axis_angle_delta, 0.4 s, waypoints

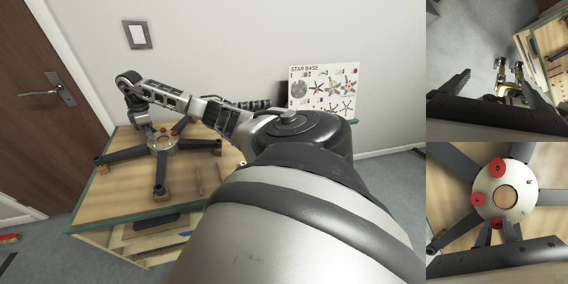R 529 -335 84, 0 0 -100, -82 57 0, 23. L 295 235 485, 0 0 -100, 0 -100 0, 110. Base. Head -60 42. Camera 82 -72 451, 37 -64 -67, -87 -50 0

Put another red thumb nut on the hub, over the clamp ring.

right position: 0.0 0.1 -0.2; rotation: 0.00 0.00 1.00 43.3; gripper: 3.5
left position: 0.0 0.0 0.0
head: 0.1 0.0
